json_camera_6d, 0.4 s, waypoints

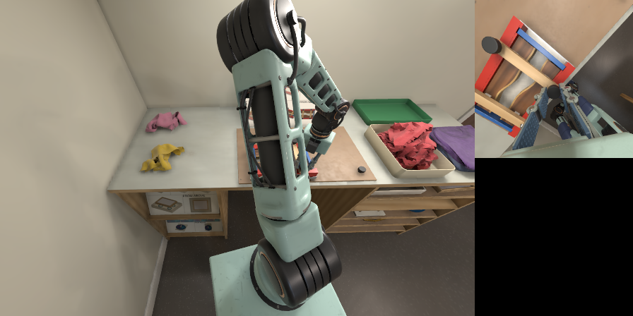R 270 31 721, 0 64 77, 83 43 -36, 28. Base. Camera 670, 0 -64 -77
{"arm": {"position": [0.270, 0.031, 0.721], "rotation": [0.556, -0.640, 0.531, 0.832, 0.427, -0.355], "gripper": 0.028}, "base": [0.000, 0.000, 0.000]}

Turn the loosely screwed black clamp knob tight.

{"arm": {"position": [0.269, 0.030, 0.722], "rotation": [0.552, -0.643, 0.531, 0.834, 0.424, -0.354], "gripper": 0.043}, "base": [0.000, 0.000, 0.000]}
